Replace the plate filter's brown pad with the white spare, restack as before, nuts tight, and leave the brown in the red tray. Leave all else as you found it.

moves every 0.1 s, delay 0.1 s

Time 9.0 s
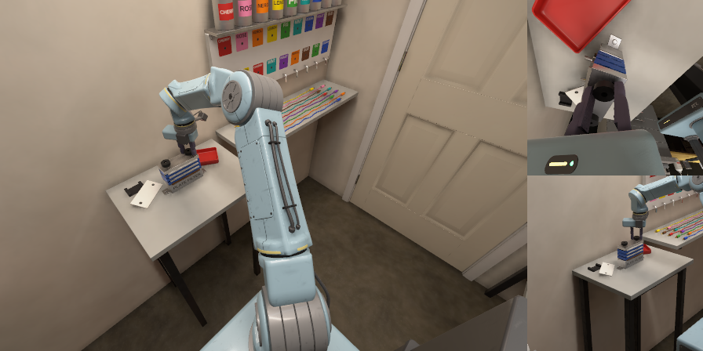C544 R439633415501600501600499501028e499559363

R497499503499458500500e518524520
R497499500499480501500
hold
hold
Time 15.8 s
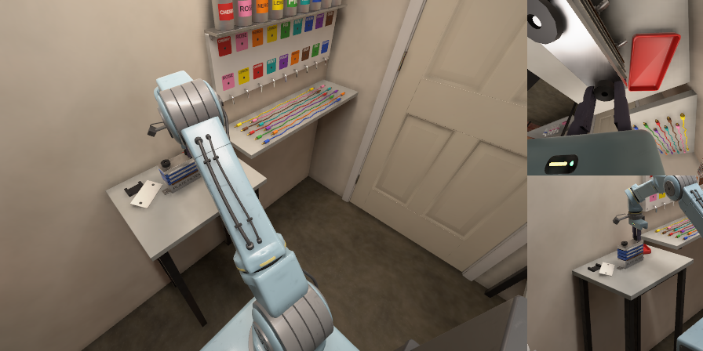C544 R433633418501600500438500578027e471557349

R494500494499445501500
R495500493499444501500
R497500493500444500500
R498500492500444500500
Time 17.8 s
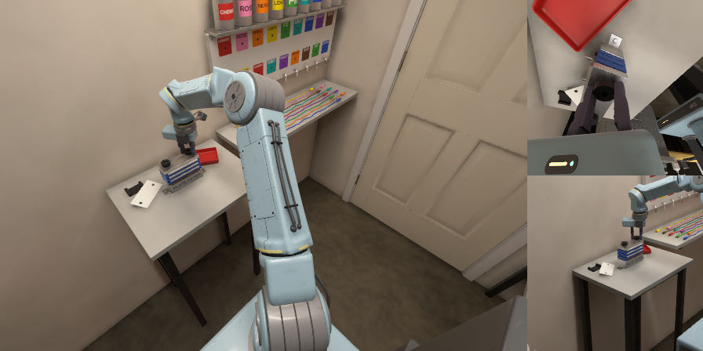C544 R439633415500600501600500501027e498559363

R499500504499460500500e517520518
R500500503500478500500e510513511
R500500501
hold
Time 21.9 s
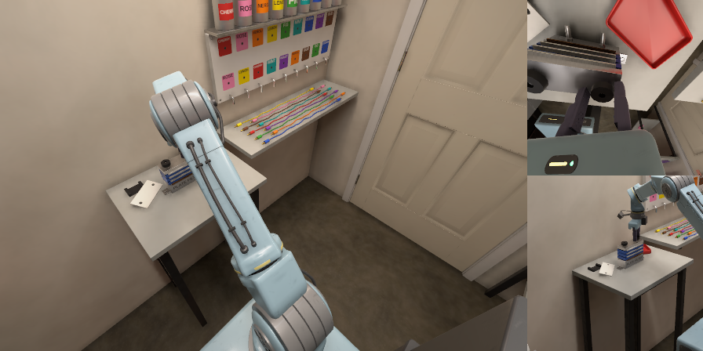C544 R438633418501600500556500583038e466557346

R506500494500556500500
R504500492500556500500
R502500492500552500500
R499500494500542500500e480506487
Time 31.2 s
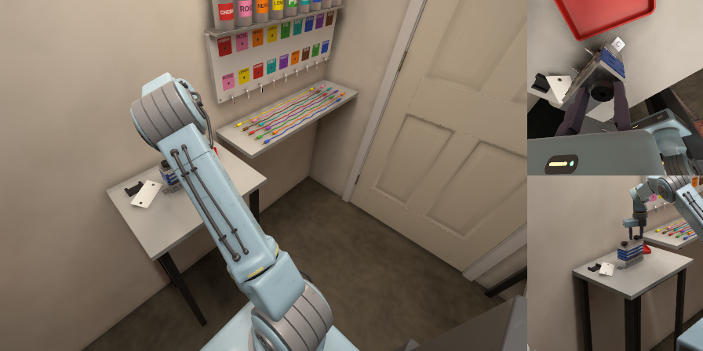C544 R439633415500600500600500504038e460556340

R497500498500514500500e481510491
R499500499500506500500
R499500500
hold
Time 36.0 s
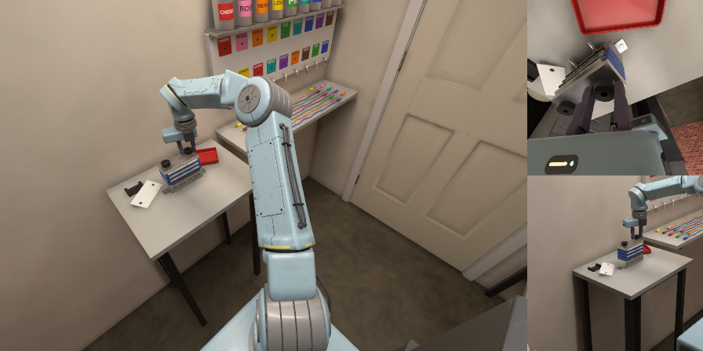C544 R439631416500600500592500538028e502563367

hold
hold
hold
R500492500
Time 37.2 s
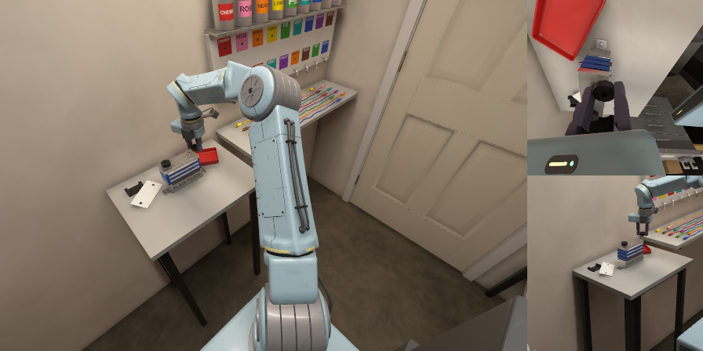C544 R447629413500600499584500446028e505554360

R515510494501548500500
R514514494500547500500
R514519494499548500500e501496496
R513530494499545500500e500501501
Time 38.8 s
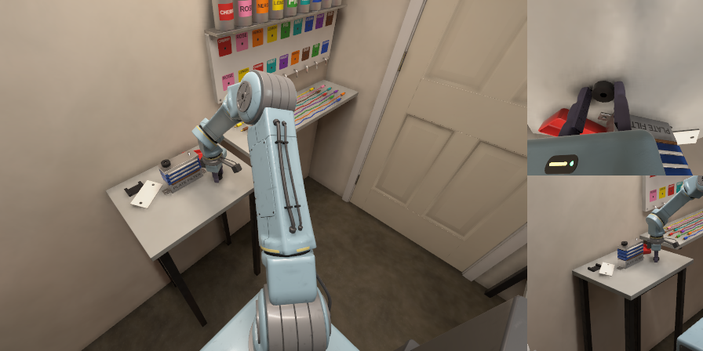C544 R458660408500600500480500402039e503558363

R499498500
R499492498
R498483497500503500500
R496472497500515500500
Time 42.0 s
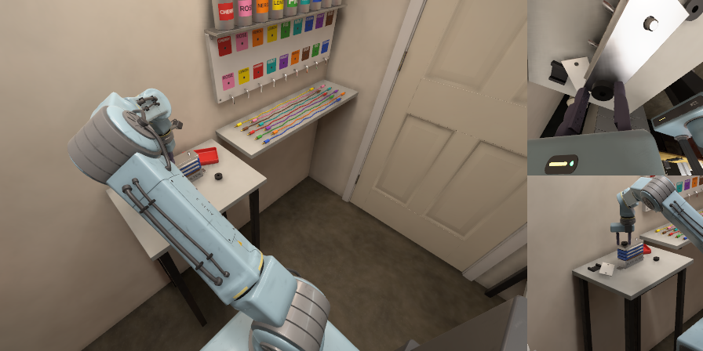C544 R424633399500600500600500499039e446559325

hold
hold
R499500500500500500461
hold
hold
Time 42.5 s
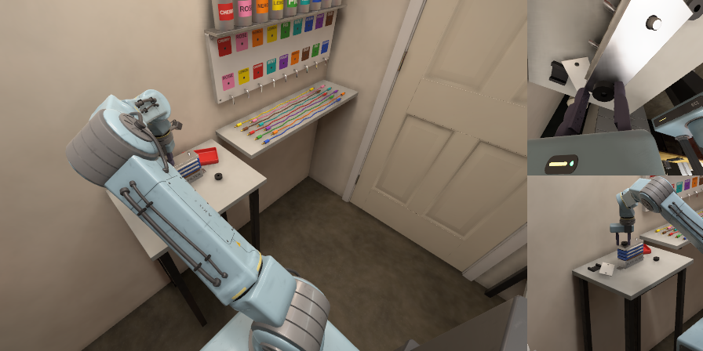C544 R424634400500600500600500499036e445559325

hold
hold
hold
R499500500500499500500
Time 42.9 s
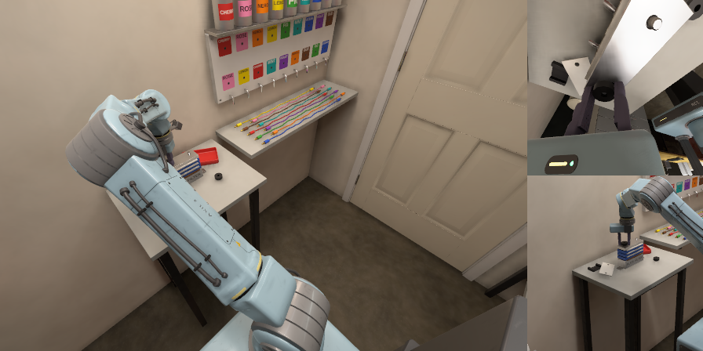C544 R424634400500600500600500499029e445559325

R499500502500483500500
R498500504500460500500
R497500505500446500500
R496500505500443500500
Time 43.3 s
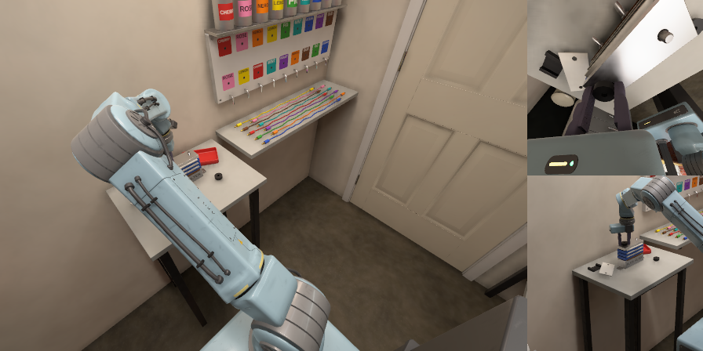C544 R423634401500600500593500537028e449557328

R494500504500443500500
R493500503500443500500
R493500502500443500500
R492500501500443500500
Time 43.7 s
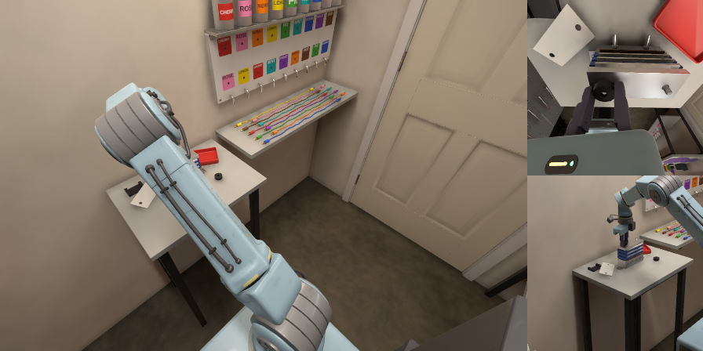C544 R421634403501600500532500595028e455556334

R492500499500444500500
R492500498500444500500
R493500496499444500500
R494500495499444500500
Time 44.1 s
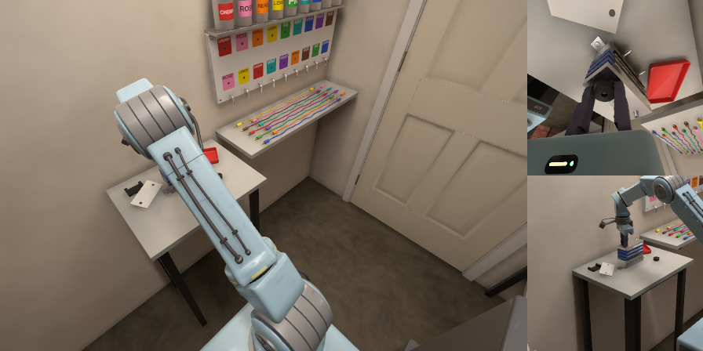C544 R418634403501600500450500587028e460555338

R495500494499443500500
R496500493499444500500
R498500493500444500500
R499500493500443500500
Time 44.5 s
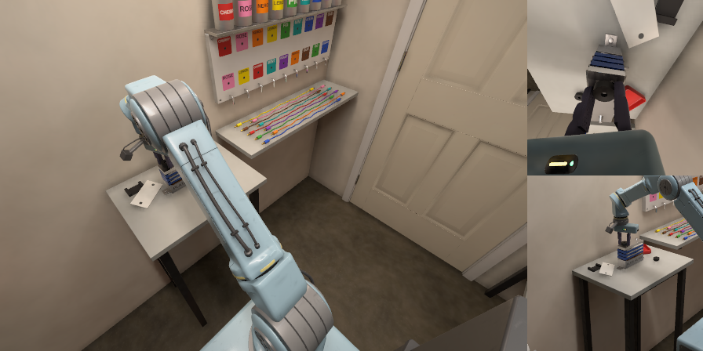C544 R417634400500600500402500519028e465553341

R500500493499444500500
R502500493500444500500
R503500494500443500500
R504500495500444500500
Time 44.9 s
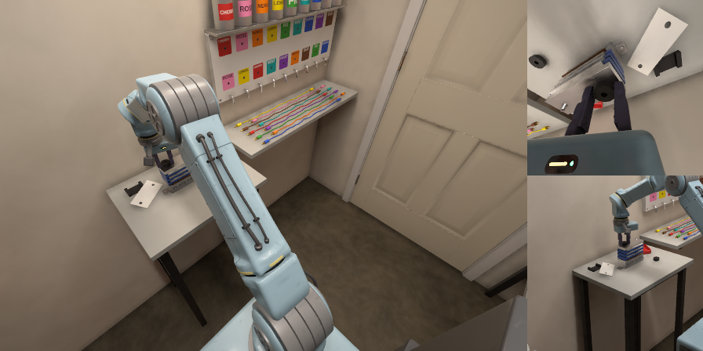C544 R417633397500600500422500438028e471551344

R505500496500444500500
R505500498500446500500
R505500499500446500500e517501511
R506500500500446500500
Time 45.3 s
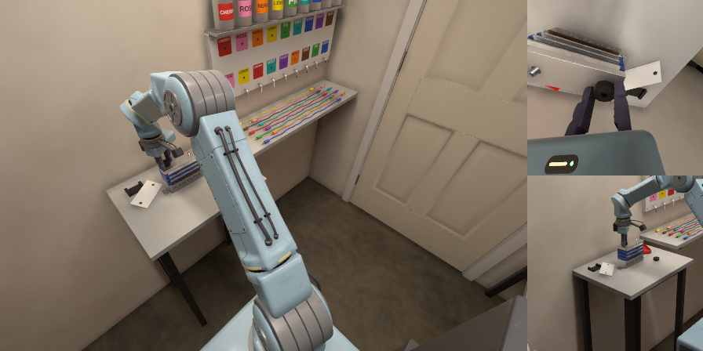C544 R420633396500600500494500400028e478551347

R505500501500447500500
R505500503500447500500
R504500503499448500500
R503500504499449500500
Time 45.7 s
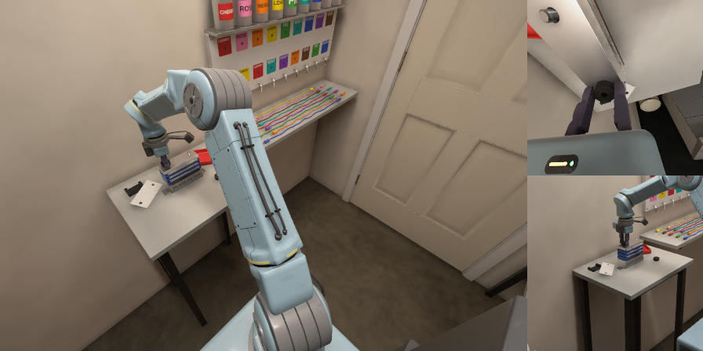C544 R423633397501600501568500427028e484552352

R502500505499449500500
R501500505499448500500
R500500506499449500500
R499500505499450500500
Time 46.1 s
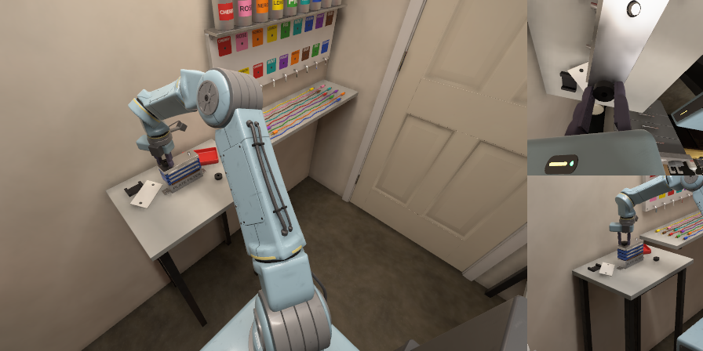C544 R424633400500600501600500495028e488555356

R498500505499451500500e508513515
R498500504500464500500e509513515
R499500501500485500500
R499500500
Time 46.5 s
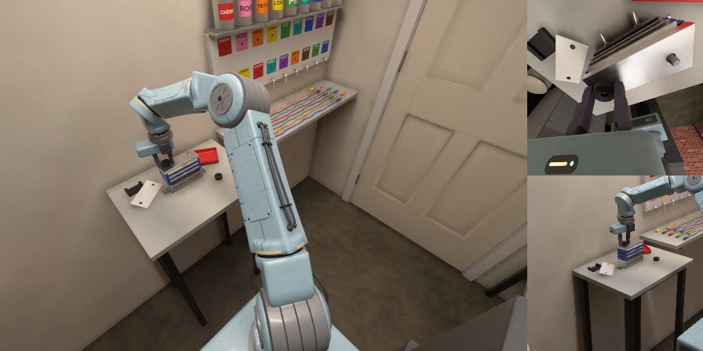C544 R423633402500600500585500553028e491559361

hold
R499500500500500500510
hold
hold
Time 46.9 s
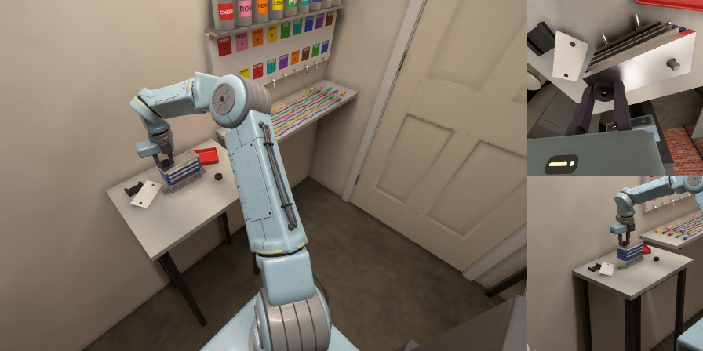C544 R423633402500600500584500554036e490559361

hold
R499500499
R501500498500509500500
R503500497499521500500
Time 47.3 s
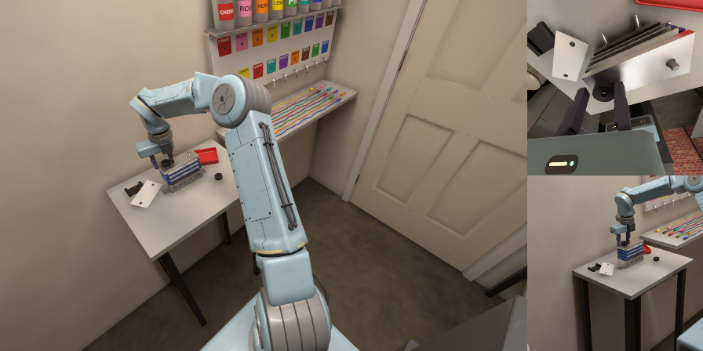C544 R424633402500600500587499550039e491559361

R504500496500533500500
R503501495500542500500
R501500492500547500500
R499500492500550500500
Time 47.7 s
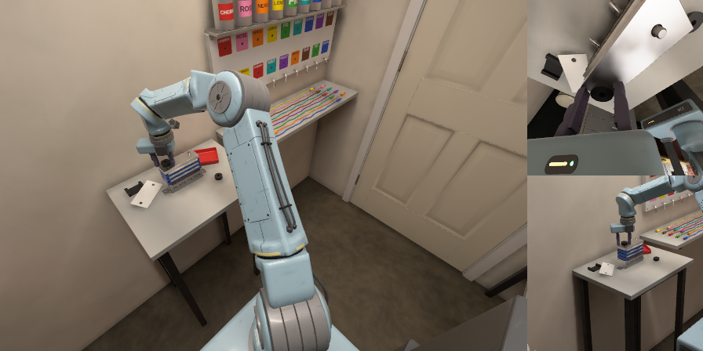C544 R425634399500600500600500492039e489555357

R498500492500550500500e494493491
R496500493500550500500e493494492
R495500494500551500500
R493500495500551500500
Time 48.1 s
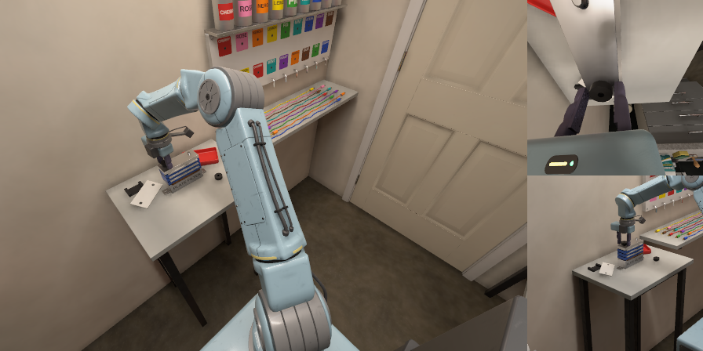C544 R423634396500600500566500425039e486552353

R493500497500552500500
R492500498500553499500
R492500499500552499500
R492500501500553500500
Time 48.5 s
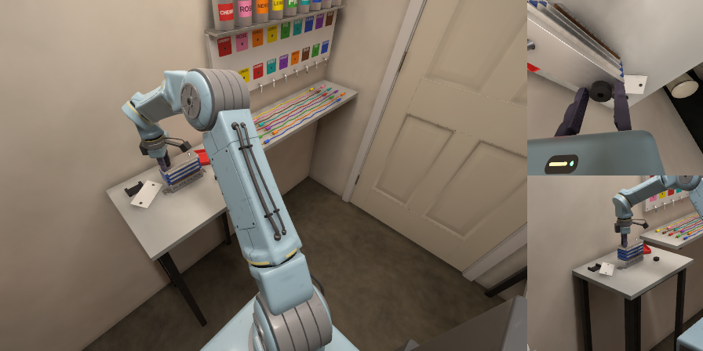C544 R420634395500600500493500400039e479551348

R492499503500555500500
R492500504500556500500
R493501506500556499500e486505496
R496500507500555499500
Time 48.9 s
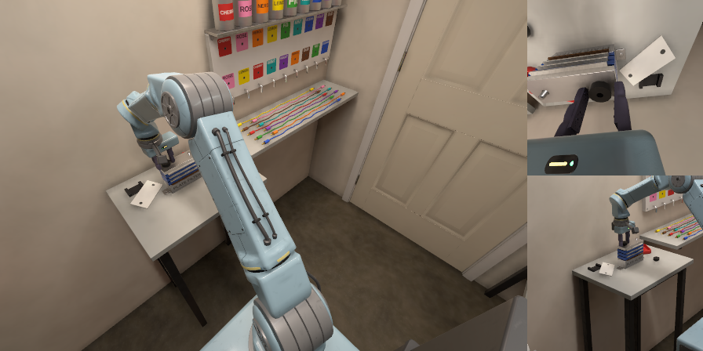C544 R416634397500600500420500439039e472552346

R497500509500555500500
R498500508500554500500
R500501509500555500500
R502500508500555500500
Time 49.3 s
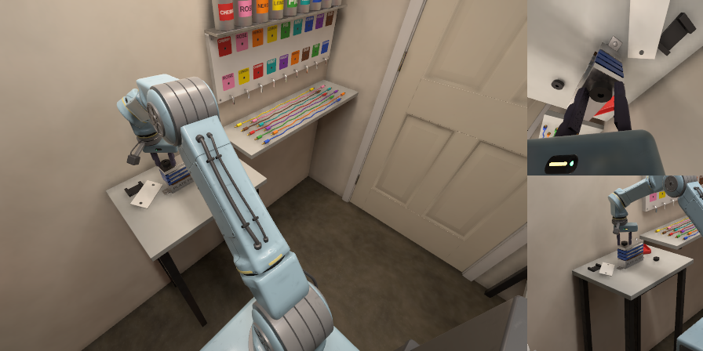C544 R416634400500600500402500519039e467554343

R504500508500556500500
R505500507500555500500
R506500506500555500500
R508500504500555500500
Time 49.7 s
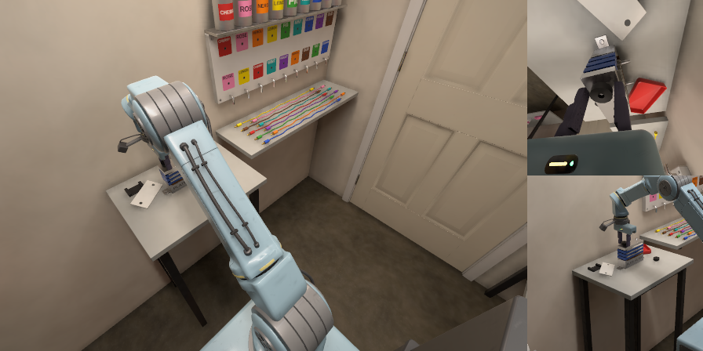C544 R418633404500600500450500586039e462555340

R509500502500555500500
R509500500500556500500e493499492
R508500498500556500500e493499491
R508500497500555500500
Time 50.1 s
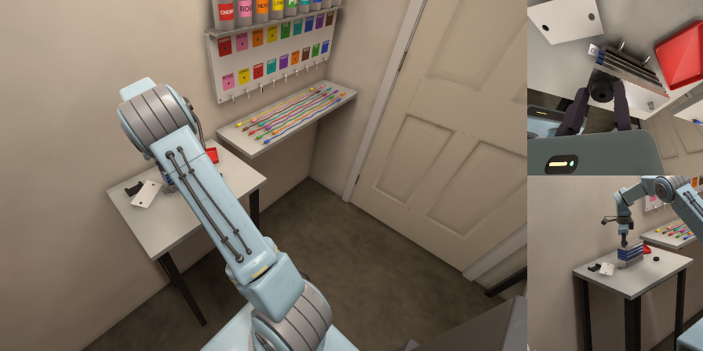C544 R421633404500600500532500595039e458555336

R507500495500555500500
R506500494500555500500
R505500493500555500500
R502501493500548500500e482506484
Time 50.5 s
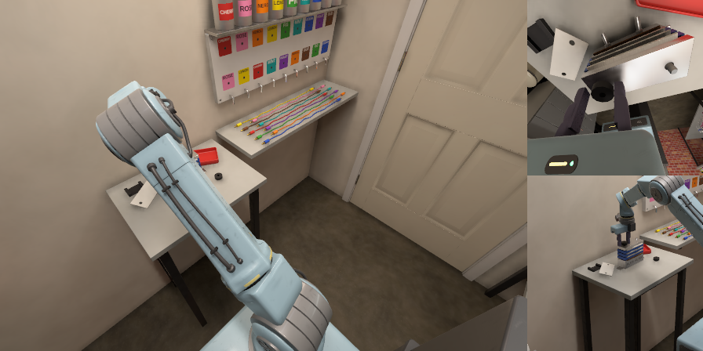C544 R424633401500600500592500540039e453555330

R499501494500537500500e476512483
R497500497500522500500e480511488
R498499499500508500500
hold
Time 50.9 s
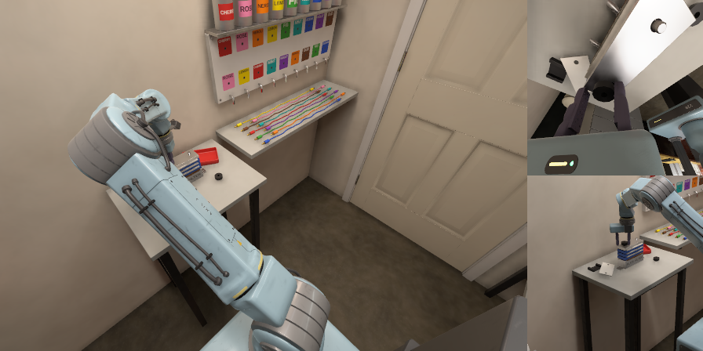C544 R424634400500600500600500503039e446559325

hold
R499500500500499500461
hold
hold
hold
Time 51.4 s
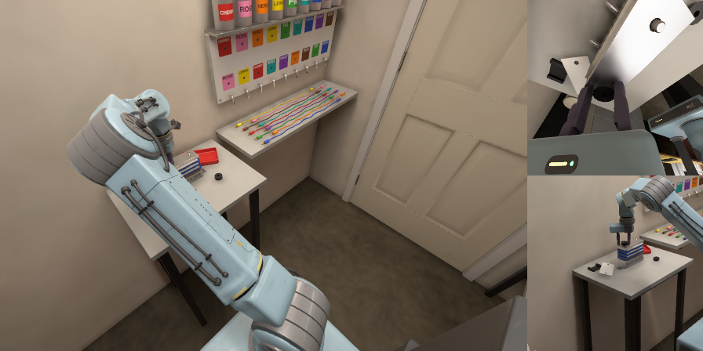C544 R424634400500600500600500504028e446559325

hold
hold
R500500501500493500500
R499500503500472500500
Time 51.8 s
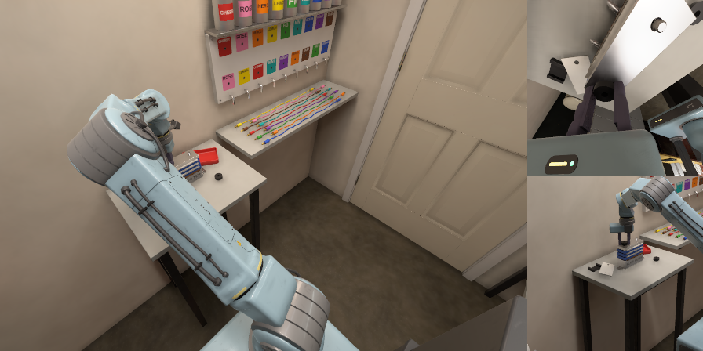C544 R423634400500600500600500505027e446559325

R498500505500452500500
R497500506500445500500
R495500505500445500500
R494500504500445500500
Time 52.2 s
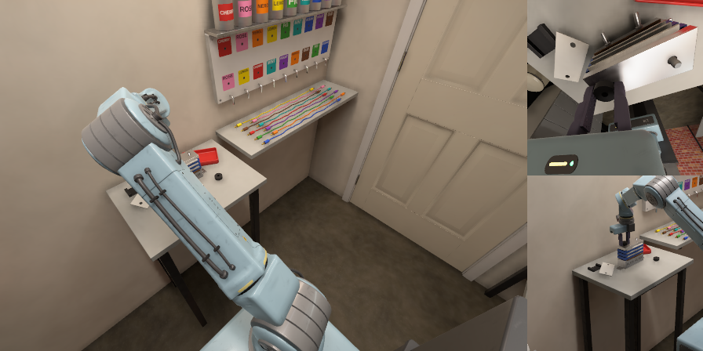C544 R423634402500600500573500569027e452556331

R493500503500445500500
R493500502500444500500
R492500500500445500500
R492500499500445500500
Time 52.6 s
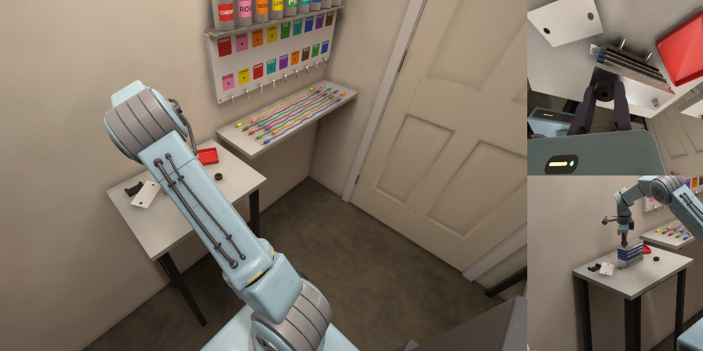C544 R420634403500600500497500600027e457555336

R492500497500444500500
R493500496500444500500
R494500495500444500500
R495500494500445500500
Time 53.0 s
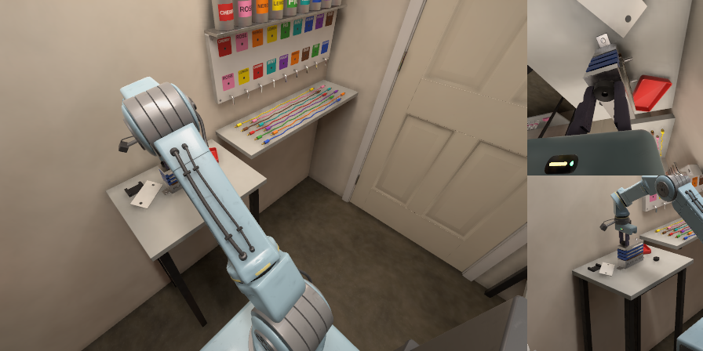C544 R418634402500600500423500563027e462554339

R496500493499444500500
R498500493499445500500
R499500492500445500500
R500500493500444500500
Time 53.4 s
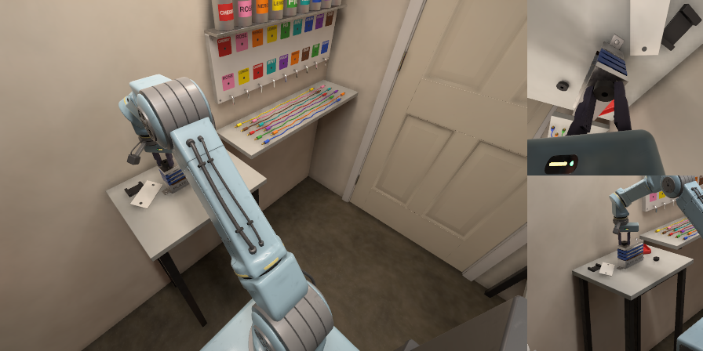C544 R417633399500600500401500484027e467552342

R502500493500444500500
R503500494500445500500
R504500495500445500500
R505500496500446500500
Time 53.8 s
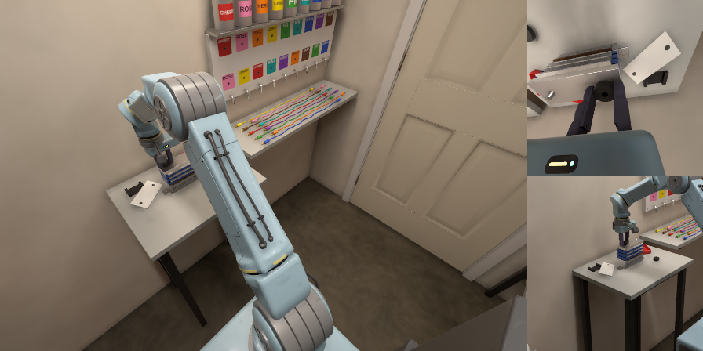C544 R418633397500600500447500415027e474551345

R505500497500446500500
R506500498500447500500e516502510
R506500500500447500500e516503511
R506500501500447500500
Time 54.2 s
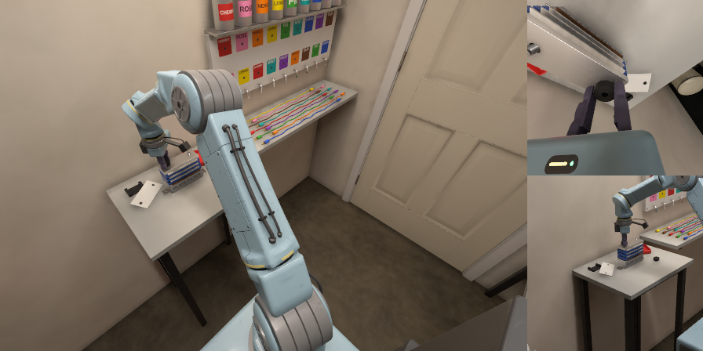C544 R421633396500600500526500403027e481551349

R505500502500447500500
R504500503500448500500
R503500504500449500500
R502500505500449500500
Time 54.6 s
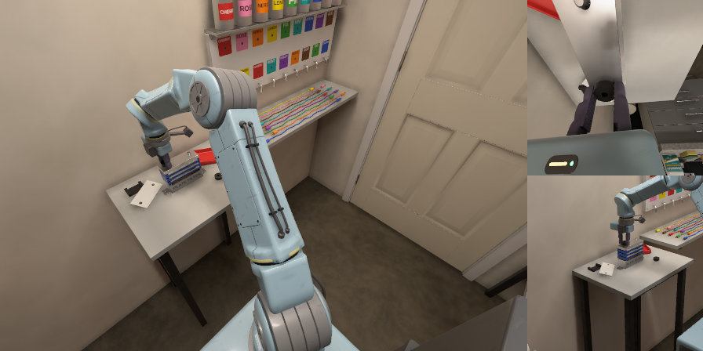C544 R423633398500600500587500452027e486553353

R501500505500450500500
R500500505500455500500
R500500504500465500500
R499500503500471500500
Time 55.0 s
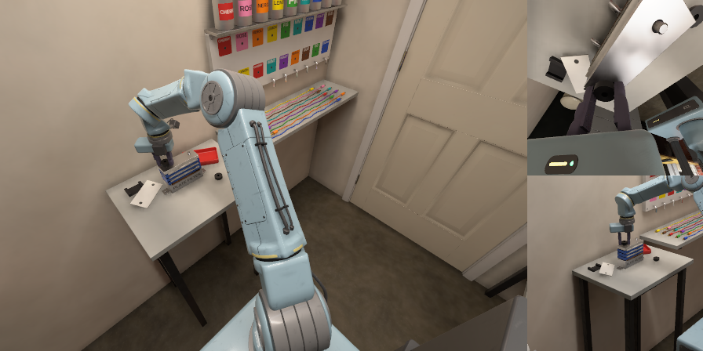C544 R424633401500600500598500520027e488556357

R499500503499473500500e505507508
R499500502499478500500e509511512
R500500501500489500500
hold
